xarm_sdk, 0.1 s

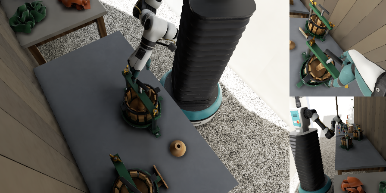R 405 -416 286, -1 -1 -100, 75 -67 0, 55, tips 15 0 125, 15 96 125, 6 43 74, -10 40 66, -21 39 60. Base. Camera 970 -412 1104, -48 1 -87, 3 100 -1
arm.set_servo_cartesian([404.9, -416.2, 286.2, 180.0, 0.9, 48.3])
arm.set_gripper_position(486)
arm.move_thumb(15.3, 0.0, 124.7)
arm.move_index(15.3, 96.4, 125.1)
arm.move_middle(5.7, 43.3, 74.4)
arm.move_ring(-9.8, 40.3, 66.1)
arm.move_little(-21.4, 38.6, 59.5)
base.move(0.0, 0.0, 0.0)

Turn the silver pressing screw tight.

arm.set_servo_cartesian([388.4, -396.7, 285.7, 180.2, 1.0, 48.3])
arm.set_gripper_position(472)
arm.move_thumb(15.3, -0.7, 124.6)
arm.move_index(15.7, 93.5, 125.4)
arm.move_middle(5.7, 43.3, 74.5)
arm.move_ring(-9.8, 40.4, 66.2)
arm.move_little(-21.2, 38.6, 59.5)
base.move(0.0, -0.1, 0.0)
